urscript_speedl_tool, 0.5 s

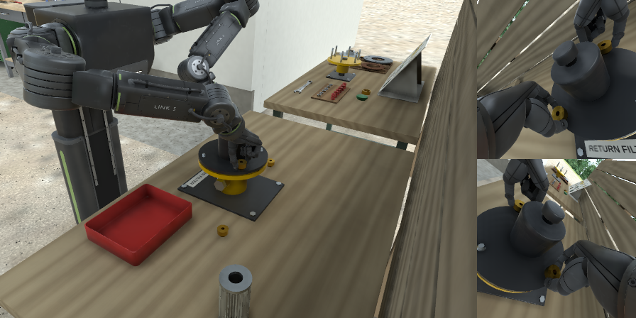R 24 436 713, -1 100 -2, 73 2 68, 10, tips 14 24 104, 13 57 105, 5 36 54, -8 33 49, -18 34 44. L -18 437 871, -2 100 0, -100 -2 8, 11, tips 12 -24 104, 13 -57 105, 5 -37 54, -8 -34 49, -18 -34 44. Base. Camera 572, 2 51 86, 100 -4 0

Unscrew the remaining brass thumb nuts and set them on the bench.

speedl(in_tool([0.000, -0.002, -0.002, 0.00, 0.00, 0.04]), a=5) # right
rq_move(219) # right
set_thumb([0.005, -0.032, 0.008]) # right
set_index([-0.005, 0.031, 0.010]) # right
set_middle([0.000, 0.000, 0.001]) # right
set_ring([0.000, -0.001, 0.001]) # right
set_little([-0.001, 0.000, -0.001]) # right
speedl(in_tool([0.002, -0.001, 0.000, 0.00, 0.01, 0.02]), a=5) # left
rq_move(218) # left
set_thumb([-0.007, 0.028, 0.007]) # left
set_index([-0.005, -0.032, 0.009]) # left
set_middle([0.000, 0.000, 0.001]) # left
set_ring([0.000, 0.001, 0.001]) # left
set_little([0.000, 0.000, 0.000]) # left
set_base([0.000, 0.000, 0.000])
